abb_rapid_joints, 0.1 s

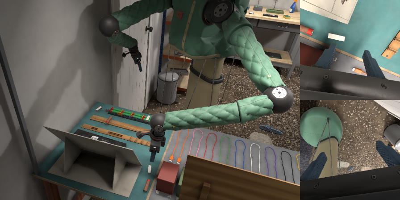R joints 83 -17 146 138 -50 -50 -121, 227 -395 86, -29 0 -96, -18 -98 6, 110. L joints 36 67 -63 107 65 -67 1, 633 452 80, 6 -6 -100, -61 -79 2, 60. Torso joints 917. Base. Camera 1153 1152 1004, -47 -68 -57, -84 53 6
T_ROB_R: MoveAbsJ [83.1,-16.8,146.2,138.2,-50.3,-50.0,-120.6], vmax, fine, tool0;
T_ROB_R: g_MoveTo 110.0;
T_ROB_L: MoveAbsJ [35.5,67.3,-63.2,106.6,64.5,-67.4,0.8], vmax, fine, tool0;
T_ROB_L: g_MoveTo 59.8;
Set_torso [917.3];
Set_base [0.0,0.0,0.0];

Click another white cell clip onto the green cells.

T_ROB_R: MoveAbsJ [83.1,-16.8,146.2,138.3,-50.3,-50.1,-120.7], vmax, fine, tool0;
T_ROB_L: MoveAbsJ [37.0,65.8,-64.6,102.4,64.3,-67.6,-1.6], vmax, fine, tool0;
Set_torso [916.4];
Set_base [0.0,-0.1,0.0];
